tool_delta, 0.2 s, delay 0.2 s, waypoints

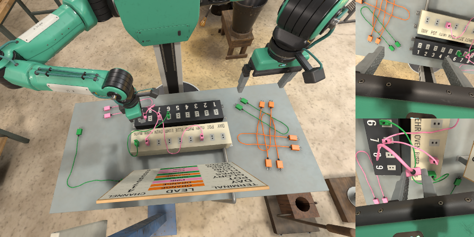R -185 581 296, 6 100 -1, 27 -2 -96, 24. L 215 402 295, 0 100 0, -100 0 -9, 110. Camera 818, -6 90 44, 100 7 0

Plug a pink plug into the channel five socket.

R604457525497534514476 L500500500
